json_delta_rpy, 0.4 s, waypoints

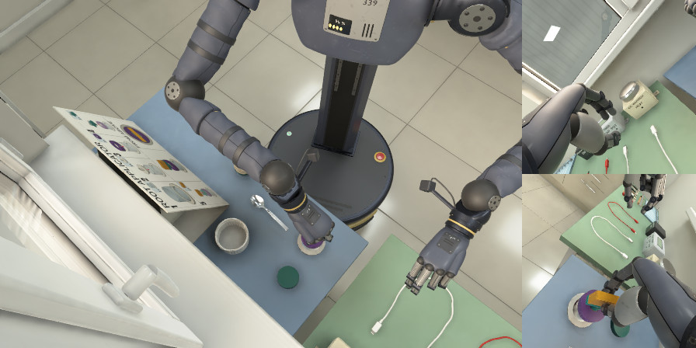R 484 40 111, 1 1 -100, 38 93 1, 7, tips 9 32 123, 21 53 124, 9 56 125, -10 43 56, -22 42 51. L 548 280 173, 53 -5 -85, -76 41 -50, 26, tips 14 -26 124, 23 -67 125, 6 -67 125, -10 -40 66, -21 -39 60. Base. Camera 809 60 1144, -38 -17 -91, -31 95 -5

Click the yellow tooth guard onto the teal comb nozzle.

{"right": {"position": {"x": -0.3, "y": 0.2, "z": -4.3}, "grip": 0.11, "thumb": {"thumb_x": -0.4, "thumb_y": -2.5, "thumb_z": 0.1}, "index": {"index_x": -0.1, "index_y": 2.5, "index_z": 0.3}, "middle": {"middle_x": -0.7, "middle_y": 2.4, "middle_z": 0.4}, "ring": {"ring_x": -0.1, "ring_y": 0.2, "ring_z": -0.4}, "little": {"little_x": 0.4, "little_y": 0.0, "little_z": 0.1}}, "left": {"position": {"x": -0.1, "y": 0.0, "z": -0.1}, "thumb": {"thumb_x": 0.1, "thumb_y": 0.2, "thumb_z": 0.0}, "index": {"index_x": 0.0, "index_y": -0.1, "index_z": 0.0}, "ring": {"ring_x": -0.1, "ring_y": 0.0, "ring_z": -0.8}, "little": {"little_x": 0.2, "little_y": 0.0, "little_z": 0.0}}, "base": {"forward": 0.1, "left": 0.0, "turn_left": 0.0}}
